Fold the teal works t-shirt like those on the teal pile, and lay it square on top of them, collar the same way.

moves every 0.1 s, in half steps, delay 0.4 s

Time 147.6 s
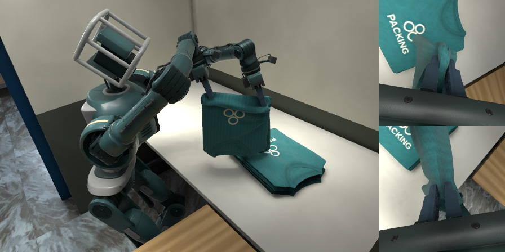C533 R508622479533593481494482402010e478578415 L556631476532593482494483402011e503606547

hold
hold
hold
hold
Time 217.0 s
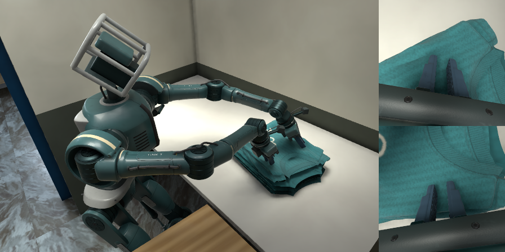C533 R564693461534593517545500411017e493633399 L606692486555583491484500401017e514641534

R500510500 L500510500
R500510500 L500510500
R500500500 L500500500
hold
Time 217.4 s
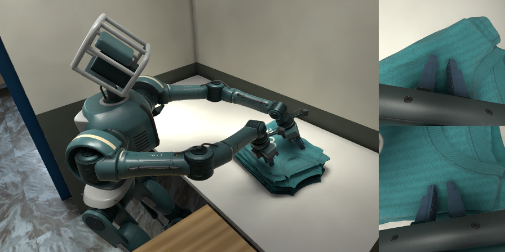C533 R564695461534593517545500411017e493634399 L606694486555583491484500401017e514642534

hold
hold
hold
hold
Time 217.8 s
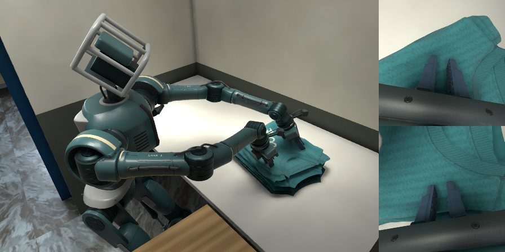C533 R564696461534593517545500411017e493635399 L606695486555583491484500401017e514643534

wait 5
R502502500 L502504500
R502504500
hold
hold
R502502500 L502504500
R502504500
hold
L502504500
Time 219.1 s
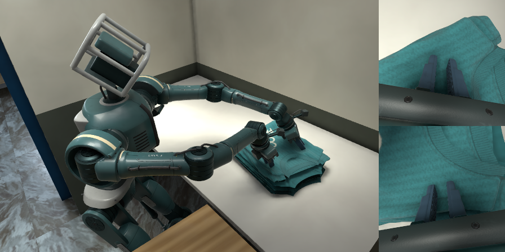C533 R564696461534593517545500411017e493635399 L606695486555583491484500401017e514643534

L502506500
R502504500
R504504499 L504504499
R504504497 L505504495
R505502495 L505504493
R505504493 L505504493
R507504491 L505504491
